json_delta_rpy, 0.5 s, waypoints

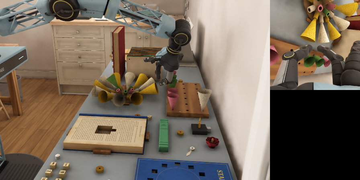R 897 23 921, -25 42 -87, -38 79 49, 14, tips 0 -20 175, 30 122 160, 0 17 178, -30 121 160. Base. Camera 831 -1224 1379, -4 92 -38, 100 4 0

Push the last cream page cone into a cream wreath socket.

{"arm": {"position": {"x": 84.9, "y": -81.9, "z": 43.6}, "rotation": {"roll": -13.4, "pitch": -29.5, "yaw": -2.0}, "thumb": {"thumb_x": 0.0, "thumb_y": 0.0, "thumb_z": 0.1}, "index": {"index_x": 0.0, "index_y": 2.7, "index_z": -3.0}, "middle": {"middle_x": 0.0, "middle_y": 0.7, "middle_z": 0.0}, "ring": {"ring_x": 0.0, "ring_y": 3.0, "ring_z": -2.9}}}
